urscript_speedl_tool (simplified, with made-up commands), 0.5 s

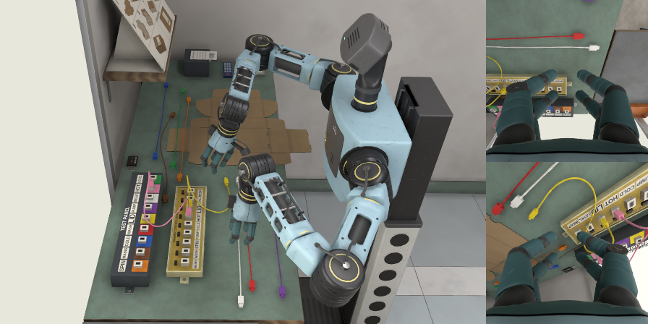R -51 1031 1227, -27 96 6, -53 -10 -84, 28, tips 19 -22 131, 19 22 131, -19 22 131, -19 -22 131. L 28 990 903, -15 99 0, 2 0 -100, 28, tips 18 22 131, 19 -22 131, -19 -22 131, -19 22 131. Base. Camera 1173, 2 64 77, 100 -4 0

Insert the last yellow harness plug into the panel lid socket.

right: speedl(in_tool([-0.027, -0.120, 0.114, 0.37, 0.01, 1.14]), a=5)
right: rq_move(190)
right: set_thumb([0.000, 0.000, 0.000])
right: set_index([0.000, 0.000, 0.000])
right: set_middle([0.000, 0.000, 0.000])
right: set_ring([0.000, 0.000, 0.000])
left: speedl(in_tool([0.000, -0.001, 0.000, 0.00, 0.00, 0.00]), a=5)
left: rq_move(193)
left: set_thumb([0.000, 0.000, 0.000])
left: set_index([0.000, 0.000, 0.000])
left: set_middle([0.000, 0.000, 0.000])
left: set_ring([0.000, 0.000, 0.000])
set_base([0.000, 0.000, 0.000])
